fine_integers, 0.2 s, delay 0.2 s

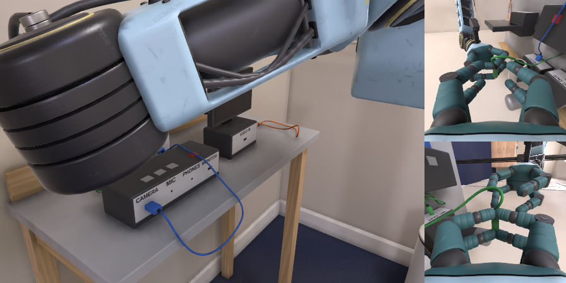R 540 129 256, 1 96 -27, 0 27 96, 0, tips 19 -7 109, 19 7 110, -19 5 107, -19 -5 107. L 511 157 270, 23 -94 -26, 0 27 -96, 36, tips 18 26 131, 19 -26 131, -19 -26 131, -19 26 131. Base. Camera -15 591 417, 56 -73 -40, -79 -61 0
53979,12867,25631,134,24984,18844,0,1856,-654,10923,1857,659,10956,-1857,531,10716,-1857,-520,10698,51129,15734,27049,-2142,23500,-17823,3556,1836,2587,13130,1857,-2589,13124,-1857,-2591,13118,-1857,2609,13098,0,0,0

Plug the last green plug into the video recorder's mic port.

53983,12866,25626,145,24980,18856,0,1856,356,10105,1857,-908,9536,-1857,-574,9790,-1857,638,9727,51758,12681,26096,-1819,23579,-17751,3625,1837,2609,13134,1857,-2642,13156,-1857,-2593,13132,-1857,2601,13173,11,-23,-3
